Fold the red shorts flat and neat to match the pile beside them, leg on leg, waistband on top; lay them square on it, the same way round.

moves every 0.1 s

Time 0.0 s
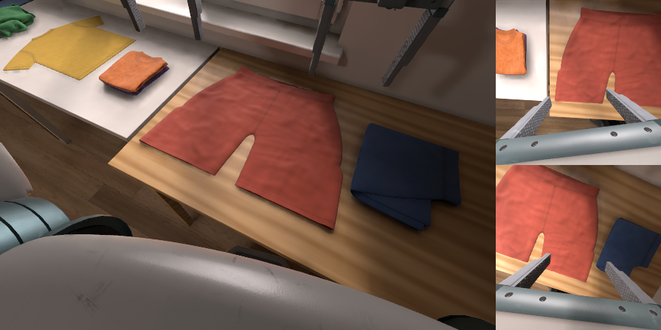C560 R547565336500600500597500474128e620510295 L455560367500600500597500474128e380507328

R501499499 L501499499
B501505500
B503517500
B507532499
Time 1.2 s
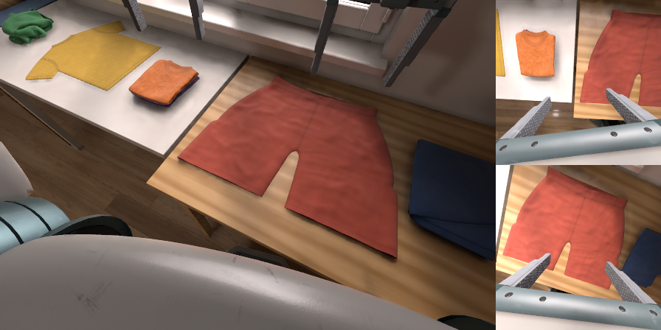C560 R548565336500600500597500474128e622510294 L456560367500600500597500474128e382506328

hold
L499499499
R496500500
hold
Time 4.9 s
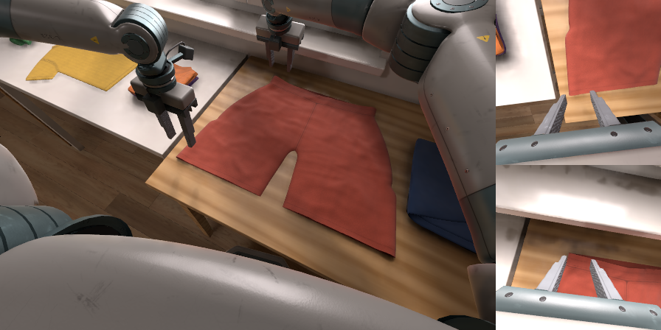C560 R527614416518592535590500456055e567541325 L452614334498600496590500456055e371530329

R501506503 L500506495
R501503501
hold
L501499498
hold
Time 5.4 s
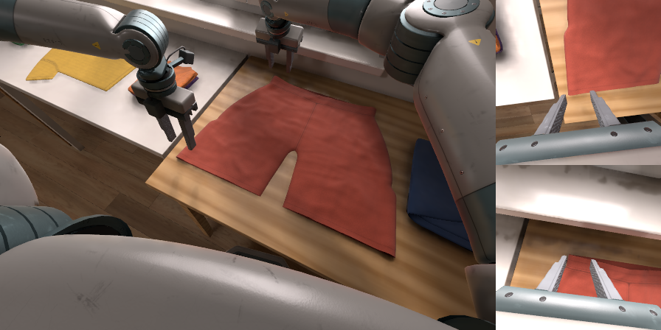C560 R527615417518591536590500456055e566542325 L452615334498600495590500456055e371531329

hold
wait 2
R501498498
R501498497 L501498498
hold
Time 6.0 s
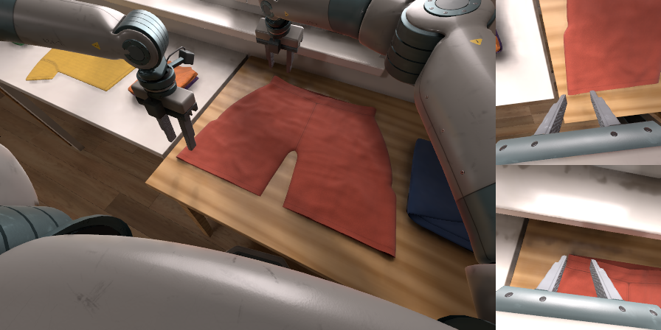C560 R527615417518591536590500456055e566542325 L452615333498600495590500456055e371531329

R501498498
L501499499
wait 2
R501501498 L501502499
R501504498 L501505499
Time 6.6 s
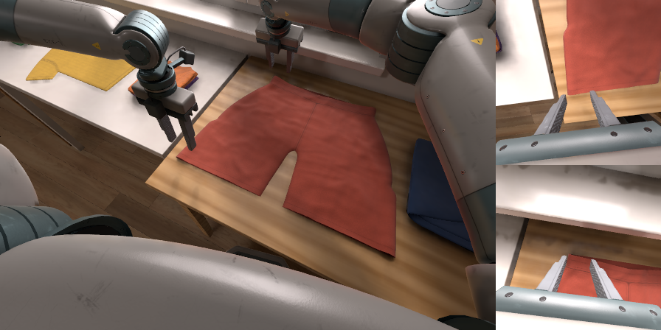C560 R527615417518591536590500456055e567542325 L452616333498600495590500456055e371531330

R502510499 L501510499e503503503
R502515499 L502515499
R503519499 L502520499
R503521499 L502523500
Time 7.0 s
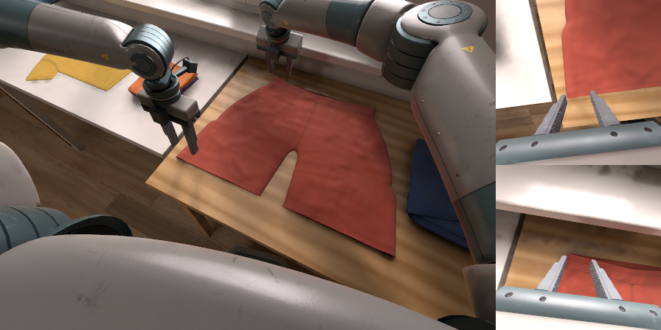C560 R528621417518591536590499456055e567545325 L453622333498600495590500456055e372533331

R503522499 L502524500
R502522499 L502524500
R502521499 L502522499
R503518499 L502520500
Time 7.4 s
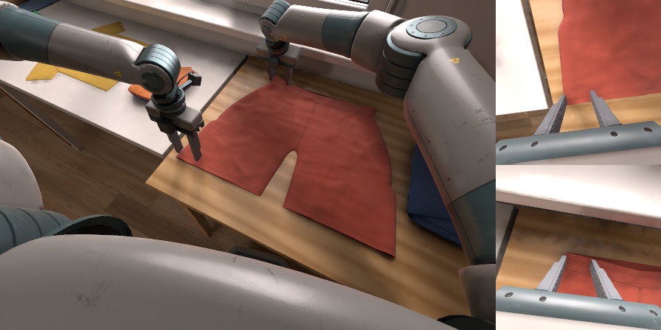C560 R529628417518591536590500456055e566550325 L453629334498600495590500456055e373538333

R502514499 L501515499
R502510498 L501510500
L501505499
R501501498501500500497 L501502499500500500497
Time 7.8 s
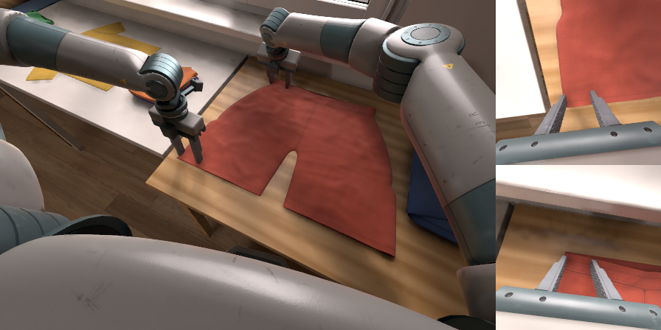C560 R529632417518591536590500456055e566552325 L453634334498600495590500456055e374541334

Le503498502
hold
hold
hold
hold
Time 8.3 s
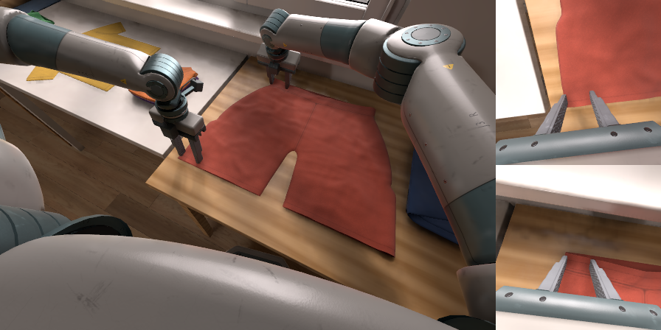C559 R529633417518591537590500456052e566552325 L453634334498600495590499456052e374540334

R501501499499500500496 L501501499500500501496
R502501499499500500490 L502501499500500501490
R503501498 L502502498
R503501498500500501497 L502502498500500500497
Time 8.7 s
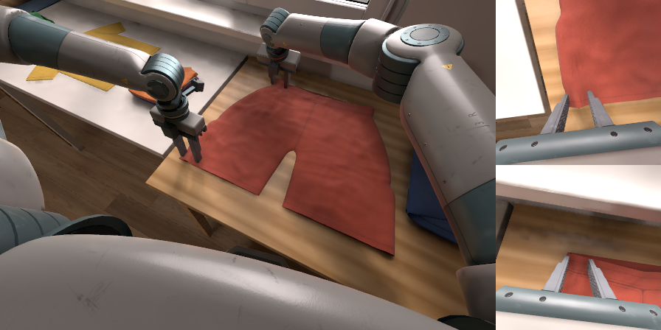C560 R529633417518591536590500456043e566552325 L454634334498600495590500456042e375540335

R503501498 L502502498
R503501498500500500495 L502502498500500500495
R504501498 L503502497
R504501498500500500495 L502502497500500501496
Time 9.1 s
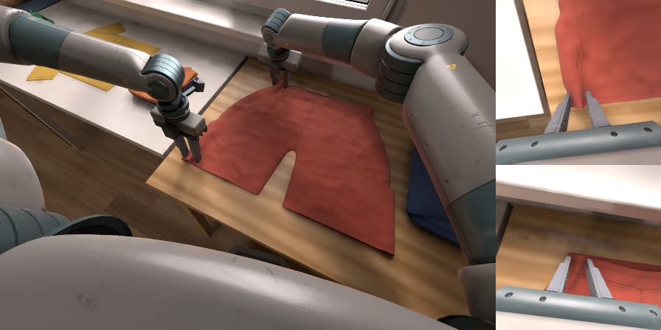C559 R530633417518591537590500456035e567552325 L454634334498600495590499456035e375540335

R505501498 L503502497
R504501498500500500496 L502502497500500501495
R504501498 L502502497
R504501498500500500495 L502502497500500500496
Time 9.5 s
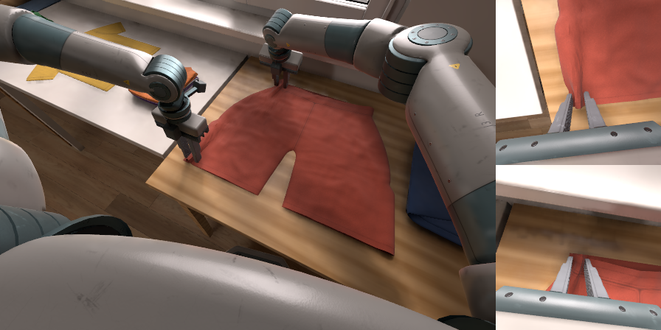C559 R531633417518591537590500456027e568552325 L455634334498600496590500456026e376540335

R504501498 L502502497
R504501498500500500495 L502502497499500501495
R504501498 L502502497
R504501498500500500496 L502502497499500501495
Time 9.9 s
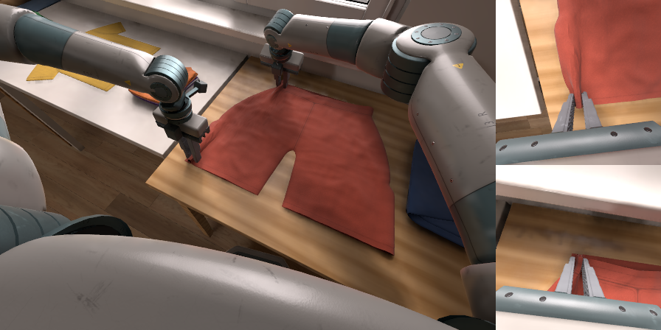C560 R531633416518591537590500456017e570552325 L456634333498600496590500456018e377540336

R505501498 L502502497
R505502498500500500493 L502502497500500500493
R506501497500500500493 L504502496500500500493
R507502497500500500495 L505502495499500501494
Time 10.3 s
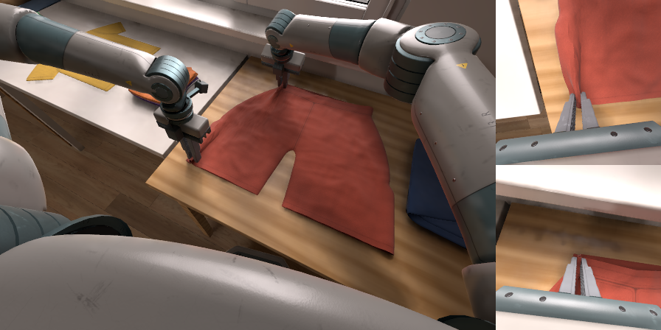C559 R532632416517591537590501456010e571552325 L457634333498600496590500456012e378540336

R507502498500500499495 L505502496499500501494
L503502497499500501494
R503502499
R502502499500501500500
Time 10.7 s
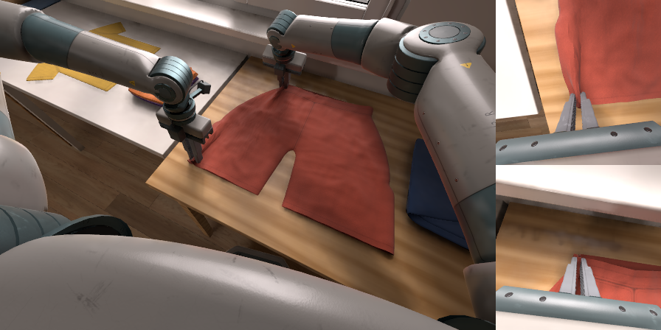C559 R533632415518591537590500456009e572551325 L458634332498600496590500456011e379540338

hold
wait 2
R502501499 L501500497
R502500499 L501497497
R503498499 L502492497
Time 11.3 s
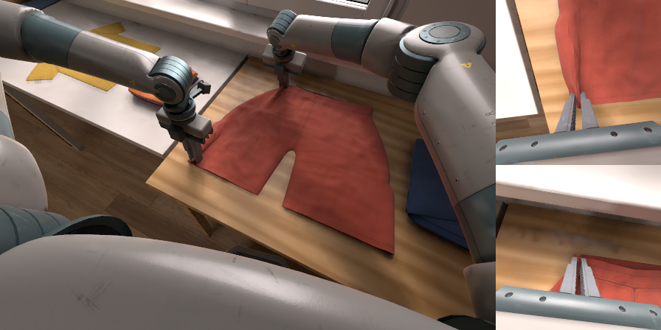C560 R533632415518591537590500455009e572551325 L458633332498600496590500456011e379540338

R503495499 L503486497
R503492498 L505480496500500501500
R502490498501500501500 L507476495
R502488498 L508472494499500502500
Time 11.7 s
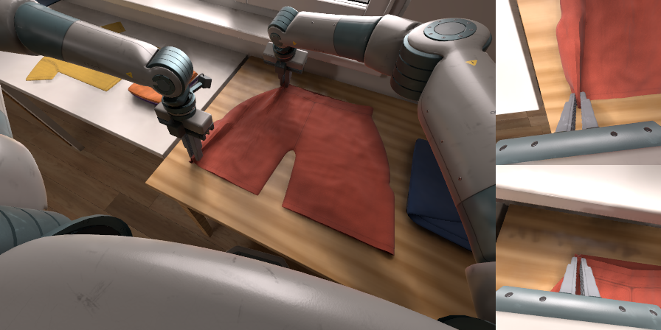C560 R534630415518591537590501455008e573550324 L459628331497600495590501456011e380536338

R503487498 L510469494499500502500e514479505
R503486497501500501500 L512467493499500502500e515476505
R504485497501500502500 L514465493499500502500e518474505
R505485497 L517464492499500502500
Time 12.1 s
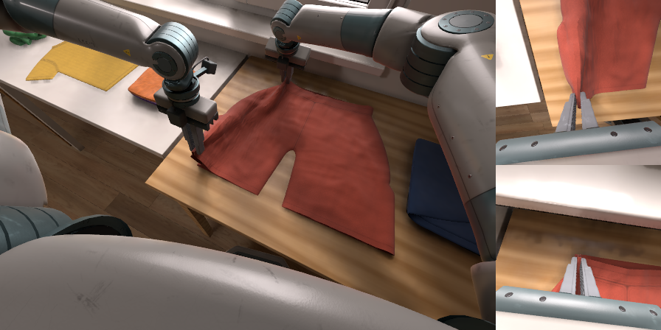C560 R534626414516591538589502455008e576547324 L463616329495600494590502456011e385528339

R505484496 L519463491499500502500
R505485496501500501500 L520463489499500503500
R506485496501500502500 L522464488
R506485495 L524464488499500502500
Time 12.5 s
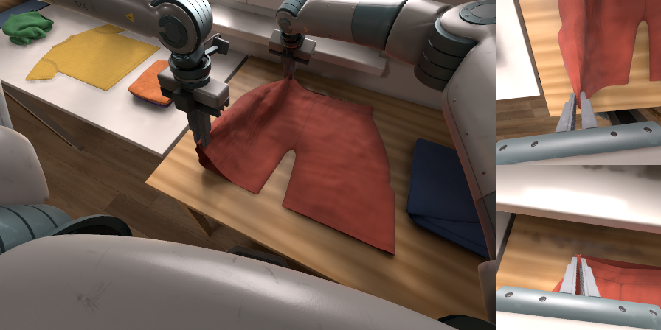C560 R536621413515591538589504455008e580544323 L470603326492599494590504456011e393519341

R507486495501500502500 L525466487499500502500e531473505
R507486494 L526467487499500502500e533473504
R507487495 L527469487499500502500e534474503
R508487495500500501500 L527472487499500502500
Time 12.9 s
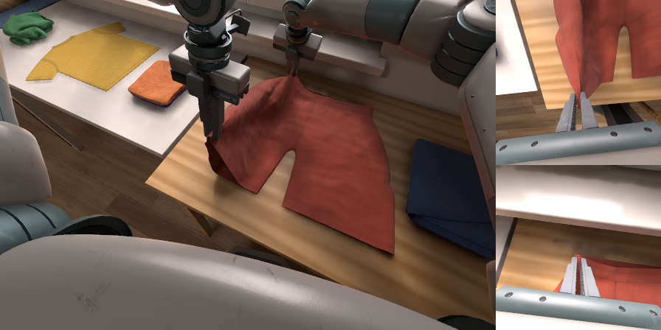C560 R538616412513591539589506456008e584541321 L478592322489599493590506456011e404509343

R508489495501500502500 L526474487499500502500
R507490495 L525476487
R507491495 L523479488499500501500
R506492496 L520483490499500501500
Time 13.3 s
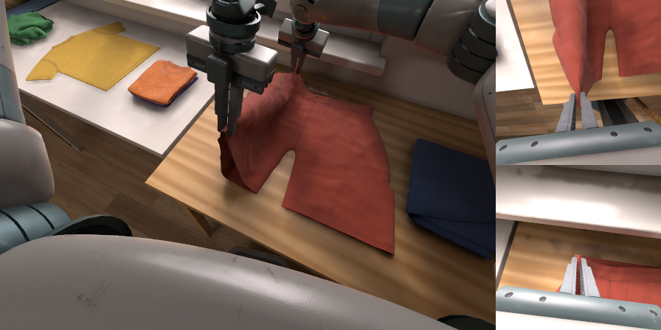C560 R540613411512591540589508456008e588539320 L486584318487599492589508456011e415502343

R505494496 L517486492
R504495497500500501500 L512489493500500501500e516491499
L508492495e511493499
L504496496e506496499
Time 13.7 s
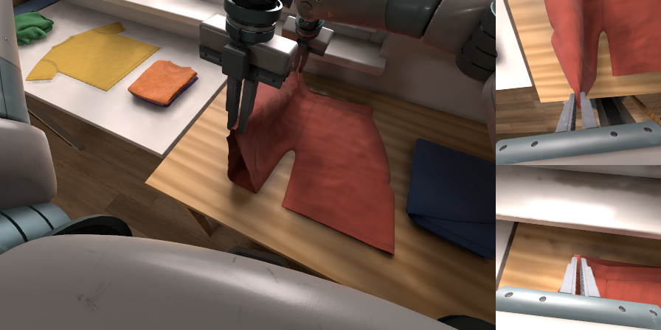C560 R542611410511591540589509456008e590538319 L492579316486599492589509456011e421498342

hold
R500499499
hold
hold
